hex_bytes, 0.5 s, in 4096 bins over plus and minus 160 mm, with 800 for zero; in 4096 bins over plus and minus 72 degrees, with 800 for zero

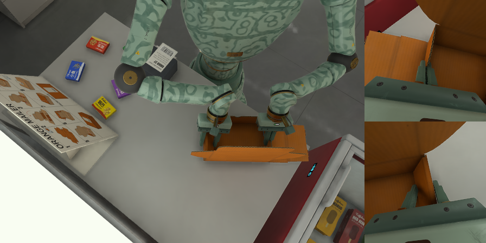R 106 928 226, -13 85 -51, -99 -14 3, 40. L 330 938 234, -2 85 -52, -100 0 2, 2. Base. Camera 970, 1 95 32, 100 -1 0

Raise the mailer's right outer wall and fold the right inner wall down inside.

7F987F8017D18067E6D9B800800800800800800FFF800800800
